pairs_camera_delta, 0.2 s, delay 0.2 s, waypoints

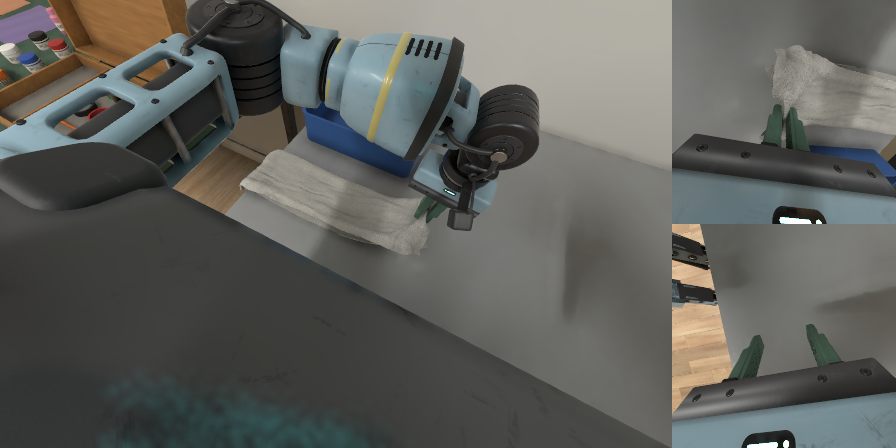R 432 175 294, -36 27 89, 47 -77 43, 60. L 165 -19 483, -12 43 90, -86 -49 12, 7. Base. Head 29 60. Camera 505, 0 -50 -87

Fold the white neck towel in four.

R: position x=+0 y=+0 z=+0 rotation rx=-0.1 ry=+0.1 rz=+0.0 | L: position x=-16 y=-21 z=-19 rotation rx=-0.1 ry=+0.5 rz=+0.0 grip=-3 | base forward=+0 left=+0 turn_left=+0.0 | head pan=-0.1 tilt=-0.1
